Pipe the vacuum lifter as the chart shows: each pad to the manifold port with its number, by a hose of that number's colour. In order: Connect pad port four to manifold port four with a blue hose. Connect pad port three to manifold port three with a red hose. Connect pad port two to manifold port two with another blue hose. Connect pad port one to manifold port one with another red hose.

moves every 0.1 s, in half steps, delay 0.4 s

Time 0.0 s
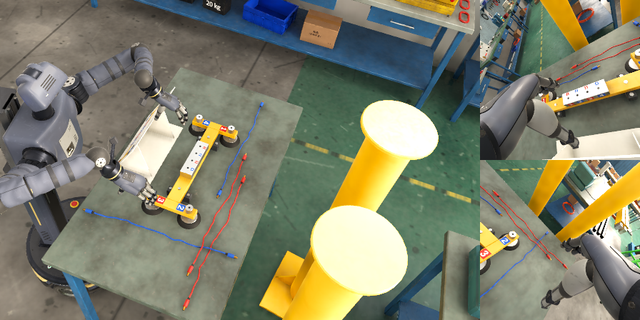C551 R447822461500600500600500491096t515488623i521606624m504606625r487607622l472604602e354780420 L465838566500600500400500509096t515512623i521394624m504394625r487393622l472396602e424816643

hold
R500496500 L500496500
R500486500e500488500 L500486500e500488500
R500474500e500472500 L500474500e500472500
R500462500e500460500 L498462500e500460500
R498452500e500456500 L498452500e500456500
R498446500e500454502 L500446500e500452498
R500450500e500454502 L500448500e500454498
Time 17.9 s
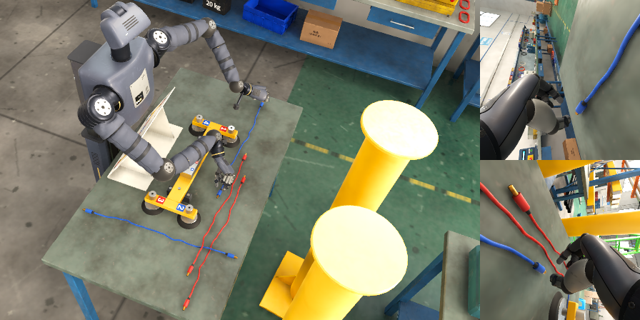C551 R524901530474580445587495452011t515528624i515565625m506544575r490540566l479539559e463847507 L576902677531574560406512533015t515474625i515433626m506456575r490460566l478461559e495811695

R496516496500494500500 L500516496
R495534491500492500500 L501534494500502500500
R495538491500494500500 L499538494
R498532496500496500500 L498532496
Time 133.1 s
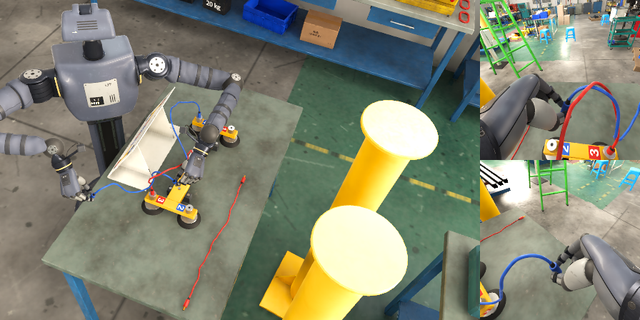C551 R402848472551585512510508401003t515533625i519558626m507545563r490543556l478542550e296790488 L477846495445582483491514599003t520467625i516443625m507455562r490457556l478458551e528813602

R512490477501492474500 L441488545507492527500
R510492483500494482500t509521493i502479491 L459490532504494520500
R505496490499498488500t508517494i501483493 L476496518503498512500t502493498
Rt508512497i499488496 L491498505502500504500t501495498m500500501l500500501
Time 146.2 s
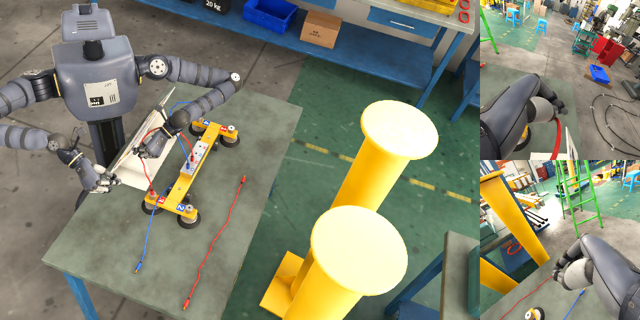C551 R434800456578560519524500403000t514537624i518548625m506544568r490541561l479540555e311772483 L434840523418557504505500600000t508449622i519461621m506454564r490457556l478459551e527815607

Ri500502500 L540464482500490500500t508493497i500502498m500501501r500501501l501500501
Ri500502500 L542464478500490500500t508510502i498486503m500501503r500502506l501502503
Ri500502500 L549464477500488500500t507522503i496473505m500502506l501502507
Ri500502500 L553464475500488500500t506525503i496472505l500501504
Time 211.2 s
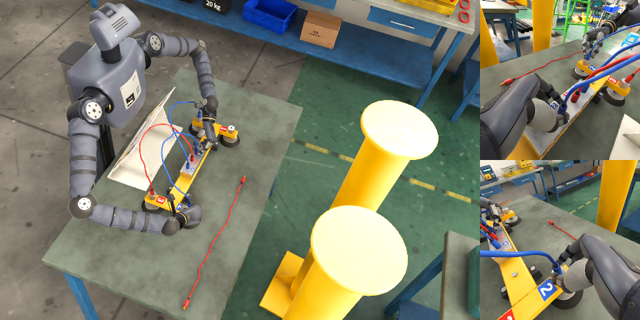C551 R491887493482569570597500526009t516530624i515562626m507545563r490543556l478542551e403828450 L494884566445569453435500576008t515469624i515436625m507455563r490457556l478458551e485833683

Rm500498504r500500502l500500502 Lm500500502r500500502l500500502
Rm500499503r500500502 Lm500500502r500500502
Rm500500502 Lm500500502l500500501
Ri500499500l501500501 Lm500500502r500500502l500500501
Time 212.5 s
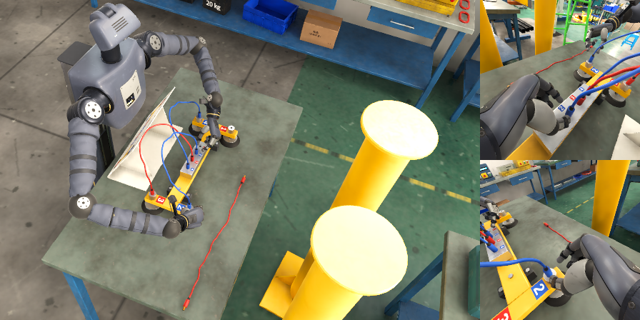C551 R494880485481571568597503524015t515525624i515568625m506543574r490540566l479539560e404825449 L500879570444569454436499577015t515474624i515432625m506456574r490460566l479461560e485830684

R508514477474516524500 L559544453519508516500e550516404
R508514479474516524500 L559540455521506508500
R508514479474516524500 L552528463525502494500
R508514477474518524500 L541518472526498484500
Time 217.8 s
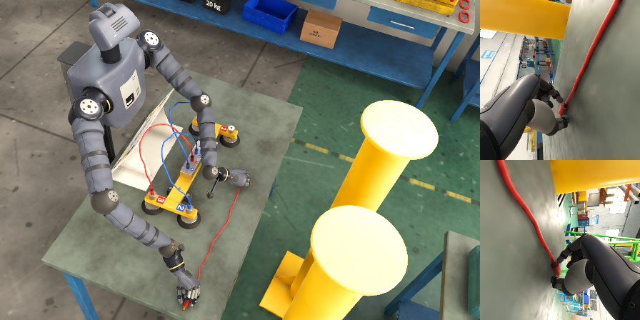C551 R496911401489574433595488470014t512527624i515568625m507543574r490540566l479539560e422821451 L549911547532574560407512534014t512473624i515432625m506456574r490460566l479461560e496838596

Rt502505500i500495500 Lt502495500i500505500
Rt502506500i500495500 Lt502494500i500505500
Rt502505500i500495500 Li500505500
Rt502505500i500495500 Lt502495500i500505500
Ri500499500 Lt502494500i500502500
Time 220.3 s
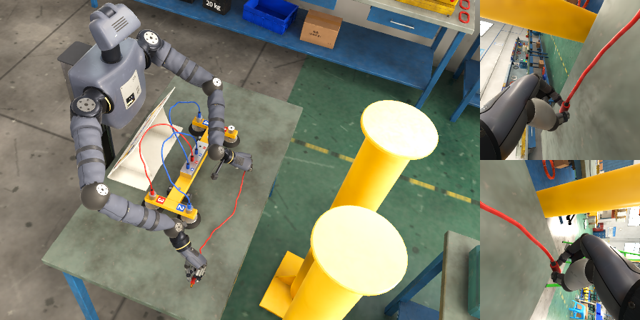C551 R502891422490583445599502485003t515534624i516559625m507545563r490543556l478541551e418802446 L553894560527583549408509537003t516466624i516441626m507455562r490458556l478459551e509829625

R530468599525478516500e537474514 L519460574480506516500t501490497i502509497e496476558
R530470599525478516500t503517494i499483493e542478518 L519464574478506516500e478466600
R530472599525480514500t505518494i499481492e544484520 L517468576476508516500e472466602
R530472599525480514500t506519493i500480491e546490523 L517468576476508516500t501489497i501511496
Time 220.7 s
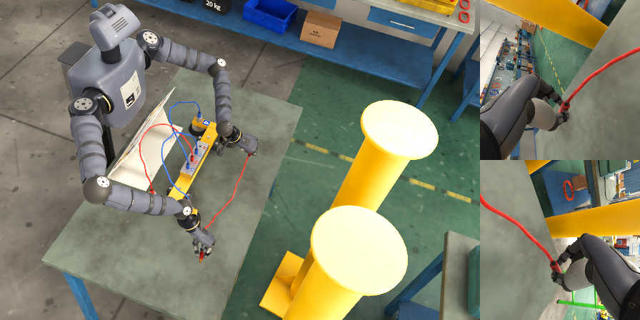C551 R509881442488589457599514502002t514534624i519559625m507545563r490543556l478542551e423794447 L557884574520591535409504541003t515466624i516441625m507455562r490457556l478459551e511821648

R528472599525478516500t506517494i501483493e546494525 L515472572478508516500t501490497i501510497
R528474601525478516500t506515495i501485494e551500529 L513474568478506516500
R526478601525478516500t504509498i501492498e549506531 L510478563478506516500
R522480601525478516500e549512533 L505480557478508516500
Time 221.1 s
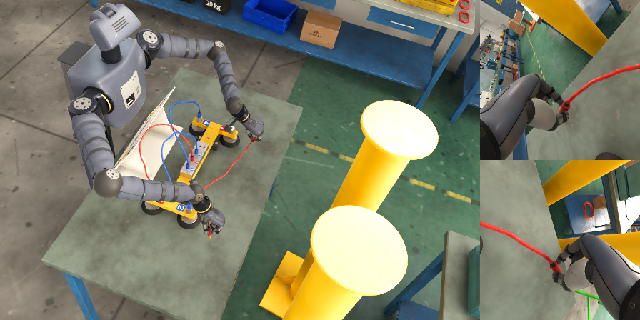C551 R514876462484594469596523518002t512535624i518559625m507545563r490543556l478542551e430791450 L560878587512597522410501544003t515466624i516441625m507455562r490457556l478459551e507816664

R520482600527478517500t501510497e551518537 L503482553476508518500
R517484598527478517500t501509497e551522537 L499484550476506518500
R513488596525476516500e546524541 L496486546478506516500
R511488594525476516500e550526547 L492488539478508516500
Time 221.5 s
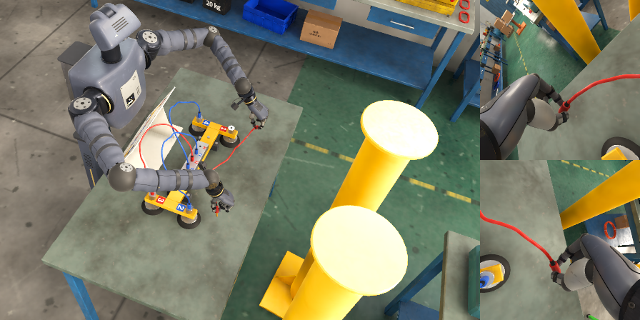C551 R520870484476595482588529538003t515534624i516559625m507545563r490543556l478542551e441791456 L562873601501600506413498549003t514466624i516441626m507455562r490457556l478459551e499810679

R507492591527478517500e547530549 L489492535478508516500
R503496589527478517500e541530550 L485494531478508516500
R502498587525478516500t500509498i502490497e543532556 L483496528478508518500
R500498586525478516500e542532562 L480496524476508518500
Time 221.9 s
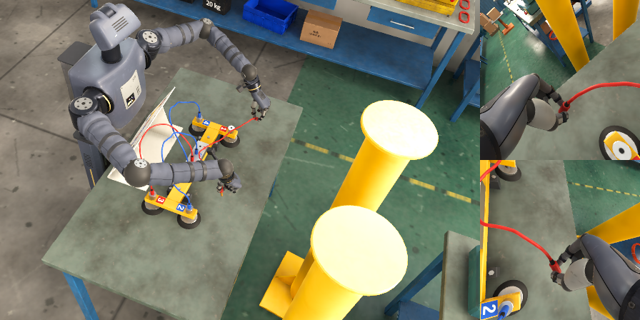C551 R524867506466594495575530558003t515534624i516560626m507545563r490543556l478542551e451795464 L562869612489599489416496554003t514466624i516441626m507455562r490457556l478459551e493806687

R496502586524478518500 L478498522476506516500
R496502586525476516500 L478500520478506516500
R496502586525476516500 L476502518478508518500
R496502586525478516500t503511496i501490496 L476502516478508516500
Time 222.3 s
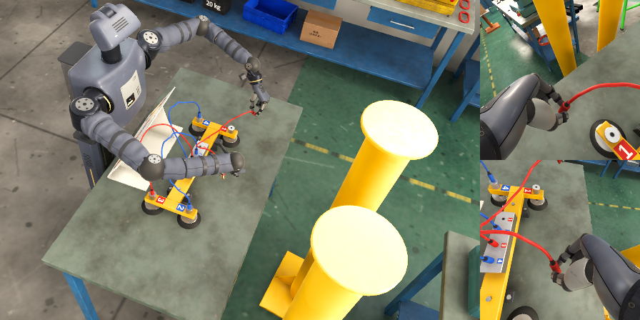C551 R524865525455589505560526575004t515534624i516559626m507545563r490543556l478542551e461801476 L559867618476594475420496560003t514466624i516441626m507455562r490457556l478459551e488806692

R494504586525478516500t503513496i501488496 L473506511478508516500
R482510583523478516500t503515495i502486495 L468516503478506516500
R466518577519482514500t504517494i503485494 L463524492481506514500
R456526562515488510500t504519493i503483493 L461528484487506511500
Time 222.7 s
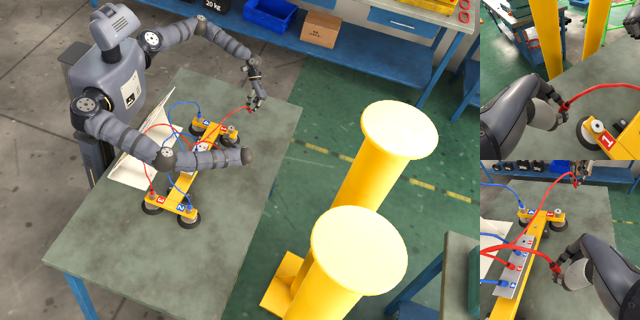C551 R523865544443581512543517589004t513533625i516559626m507545563r490543556l478542551e469809492 L553867622464585461424497564003t514466624i516441626m507455562r490457556l478459551e486808694

R451528545510492505500t504517495i502485494e493524487 L464530476491504507500t501491497
R451528531506494505500t504514496i502487495e487520471 L469530471493502505500
R449528527t504512496i502489496e487524465 L473530471
R451530527504498502500t503510497i500492497e483524466 L474530475498502502500
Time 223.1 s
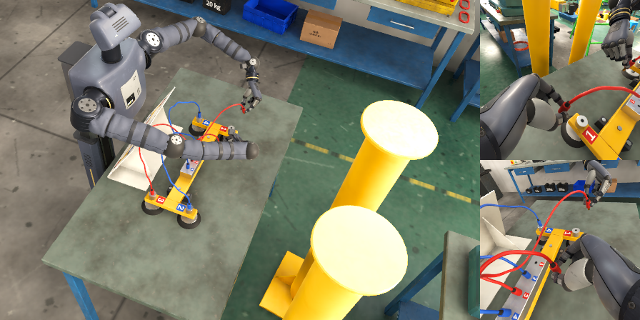C551 R518868564431570515526505596003t513534624i517558625m507545563r490543556l478542551e473818513 L545870622452572451428499569003t514466624i516441626m507455562r490457556l478459551e484812694

R453528526i500492497e485522472 L474528477496502502500
R456526522502498500500 L478524482
R464520517502498500500 L483518486498500502500
R479510510 L491508491
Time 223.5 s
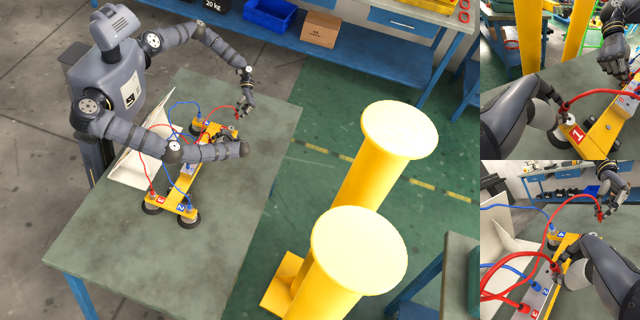C551 R507874572428568515522502598003t513534624i517558625m507545563r490543556l478542551e471822507 L539877616449569448429500570004t513467624i516441625m507455562r490457556l478459551e483815693

L496502496
hold
hold
hold
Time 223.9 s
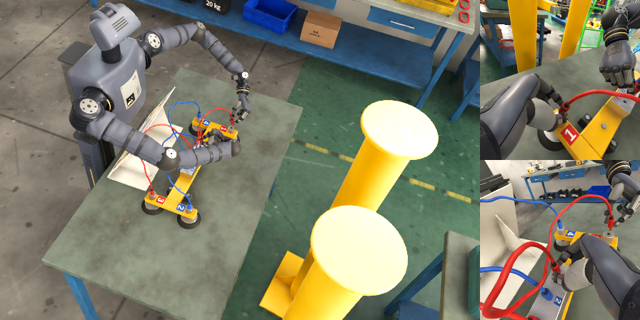C551 R499879576427567515520500598003t513534624i516559625m507545563r490543556l478542551e468826504 L535881613448567447429500571004t513467624i516441625m507455562r490457556l478459551e483816693

R502506498 L500502500500500504500
R504512500 L500506500497500508500
R504514500 L500510498497500508500
R502510500 L500510500
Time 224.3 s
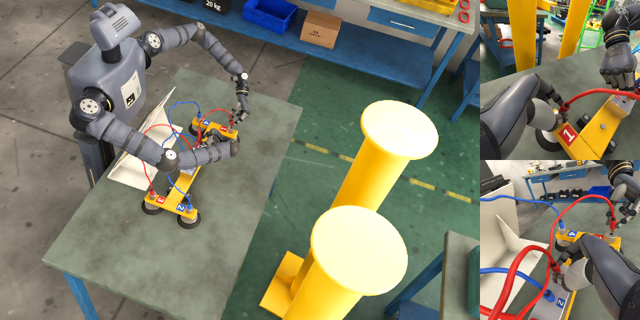C551 R499879576427567515520500598003t513534624i516559625m507545563r490543556l478542551e468826503 L534881613448567447429500571004t513467624i516441625m507455562r490457556l478459551e483816693

R500508500 L500508500
R498506500 L500506500
R498506500 L500504500
R500504500 L500504500
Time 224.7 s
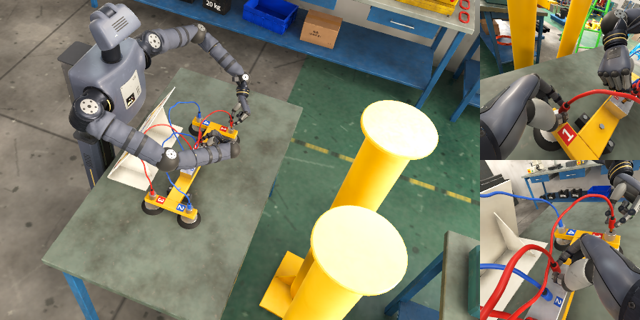C551 R499881576427567515520500598003t513534624i516559625m507545563r490543556l478542551e468827505 L534883612445564446429498571004t513467624i516441625m507455562r490457556l478459551e484818692

hold
R500502500
hold
hold
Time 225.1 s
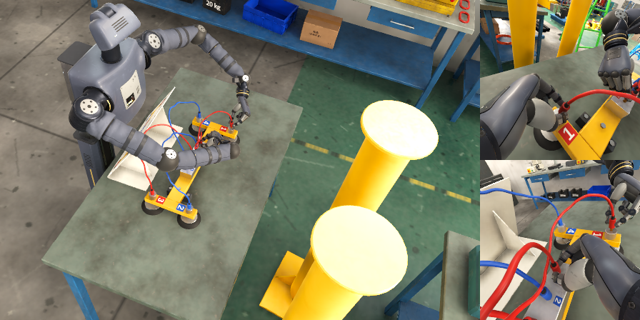C551 R499883576427567515520500598003t513534624i516559625m507545563r490543556l478542551e468828506 L535884613445564446429498571004t513467624i516441625m507455562r490457556l478459551e484819691

hold
R498504500 L500504498
R498508500t502512497i502488496 L502506498t502489497i501510496
R498510500t502514496i503486495 L502508500
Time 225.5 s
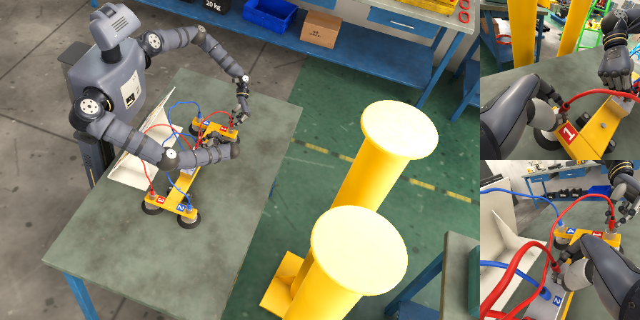C551 R499883576427567515520500598003t514534624i516559625m507545563r490543556l478542551e468828506 L534884613445564446429498571004t513467624i516441625m507455562r490457556l478459551e484819691

R498512500t502517495i503484494 L502510500t502486496i502512496
R500512500t502519494i503482493 L500512500t501484495i502514495
R500512500t501521492i502480491 L500512500t501482494i503516494
Rt502522492i503479491 Lt500480493i503518493
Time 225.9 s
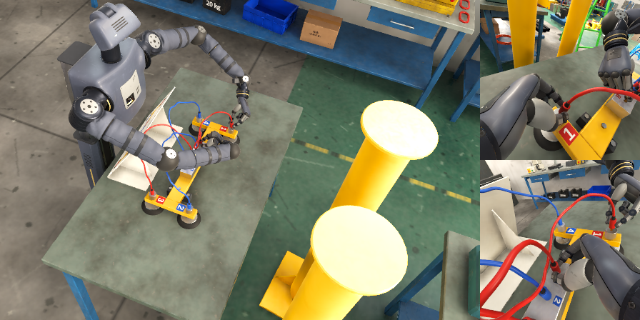C551 R499883576427567515520500598003t515534624i516559625m507545563r490543556l478542551e468829507 L535885612445564446429498571004t514467624i516442625m507455562r490457556l478459551e485820691

Lt500478492i503520492
Lt501477491i504521491
hold
Rt502522492i489481491
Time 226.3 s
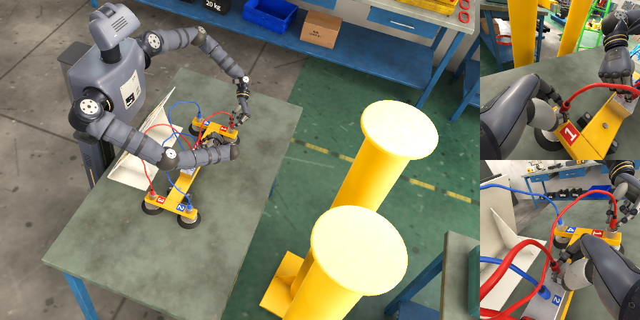C551 R499884576428567515520500598002t515534624i519558625m507545563r490543556l478542551e468829507 L535886612445564446429498571003t515467624i516442625m507455562r490457556l478459551e485820690

hold
Rt502515495i491486494 Lt500485495i502514495
Rt502503499i500494498 L498502500t500496499i500503499
R498506502t502499500i506499500 L498502500502500498500t500501500i500499500
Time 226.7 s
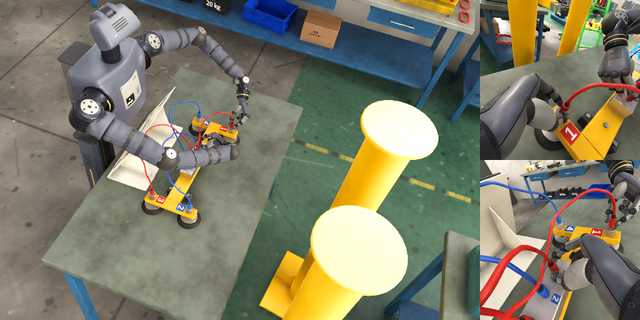C551 R500885576428567515521501598001t515534624i528556625m507545563r490543556l478542551e468829507 L535886612445564446429498571003t515466624i516442625m507455562r490457556l478459551e485820690

R496504500499500494500t502498500i508501500 L498500500507500493500t500502500i500498500
R494498499498500484500t500497500i504503500 L496498498513500487500t500503500i500497500
R494492499494500475500t501497500i504503499e495478453 L494494495518500480500t500504500i500496500
R494488499493500469500t500497500i497505500m500499504r500498504l501498502e497470449 L494490495522500476500m500500501
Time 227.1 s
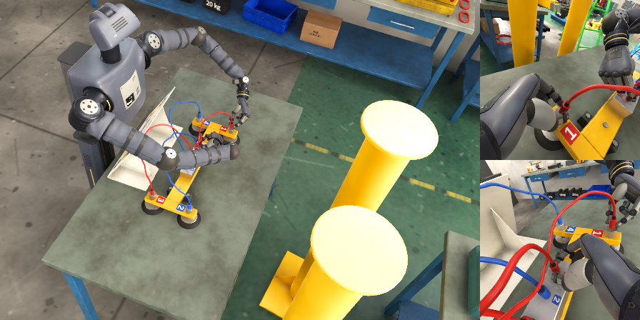C551 R499884576428567515520500598004t515533624i525558625m507545563r490543556l478542551e468829507 L535886612445564446429498571004t515467624i516441625m507455562r490457556l478459551e485820690

R494488499495500469500i492505501m500498507r500499503l500499503e495472451 L494492497525500474500i499497500m500500502r500503503l501502503
R494490499495500471500i488504501m500498507r500498507l501498505 L494494497522500476500m500501506r500502506l500502505
R496494500496502478500i491502500m500500506l500500504 L496496498516500481500m500503506l500501504
R498494500499500486500i495501500m500501504r500500504l500500502 L498496498509500487500m500501507r500500503l500500502
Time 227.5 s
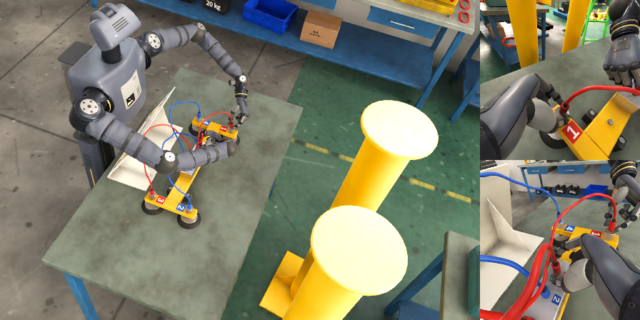C551 R499884576437577512520501598009t516529624i531561625m507545563r490543556l478542551e467827501 L535886612453575454429499570010t515471624i516437625m507455562r490457556l478459551e483817693

R498498500i496500500m499501503r500500502l500500502 Lr500500502l500500502
Rr500500502 Lm499499504r500500502
Rm500500501 Lr500500502l501500502
Rr500500501l501500501 Lm500500502r500500502l501500502
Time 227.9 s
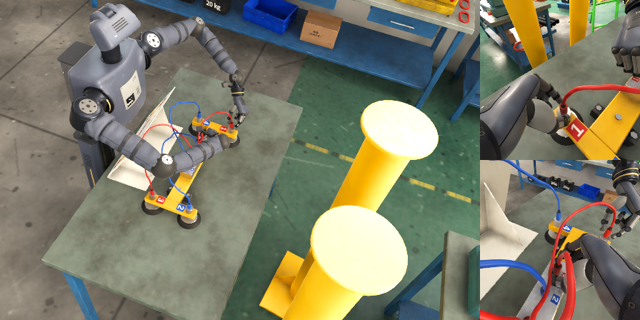C551 R498883576453588510521500598011t515528624i519566626m507543572r490541563l478540556e466822493 L534885612466587466429500570011t515472624i515435625m507457568r490460561l478460556e482811696

Lr500500502
Lr500500502l500500501
Rl500499501
hold
R502500500
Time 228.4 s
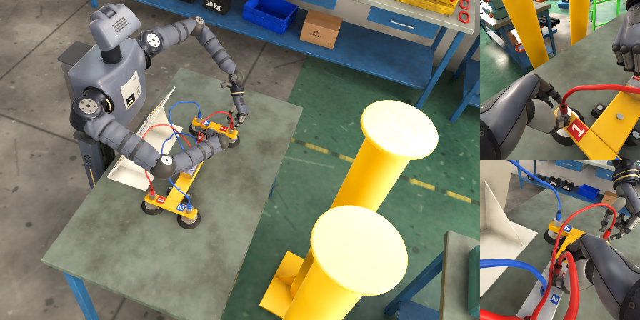C551 R498883576454588510520500598012t515528624i516566626m506543574r490541566l479540558e466822492 L534885612467588466429500570012t515473624i515435625m506457574r490460565l479461559e482811696

Rt500505500i500494500 Lt500495500i500504500
hold
Rt499505500i500493500 Lt500495500i500505500
Rt500505500i501495500 Lt500495500i501505500
Rt500502499i501495498 Lt500500499i501505500
Rt501509497i502489496m500500499r500500499l501500499 Lt500497499i500503499
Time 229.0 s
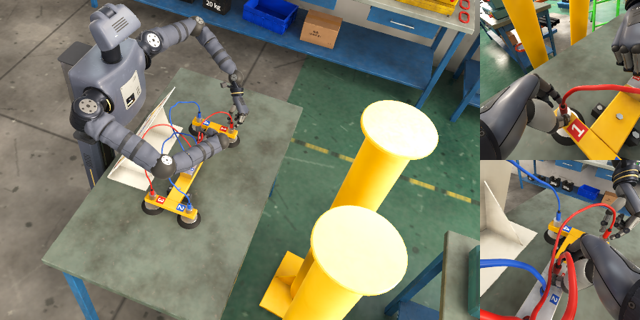C551 R498883576454588510520500598008t515530624i516563626m506543574r490541566l478539559e466822492 L534885612467588466429500570008t515470625i515436625m507457574r490460566l478461559e482811696

Rt502516494i503483493m500500497r500500497l501500497 Lt501489497i501509497m500500498r500500498l501500499
Rt502519493i503481492 Lt502482494i503515494m500500497r500500497l501500497
Rt502518494m500500497r500500497l501501497 Lt502480493i503517493m500500497
Ri503481493m500500497r500500497 Li503518493m500500497r500500497l501500497
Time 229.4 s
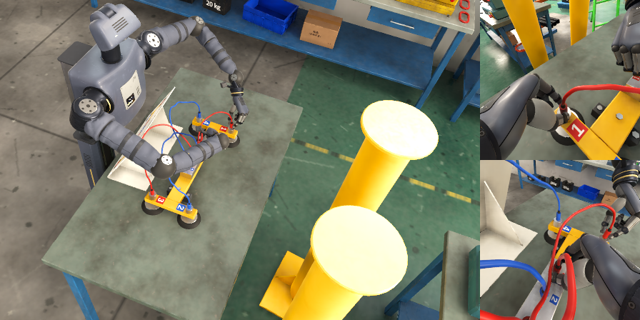C551 R499883576454588510520500598004t515532625i516560626m506543574r490541566l478539559e466822492 L534885612467588466429500570005t515469625i516440626m507457574r490460566l478461559e482811696

Rm500500497l501501498 Lm500500497r500500497
Rm500500497r500500497l500500498 Lm500500497l500500498
Li503517493m500500497r500500497l500500498
Rm500500497r500501497l500500498
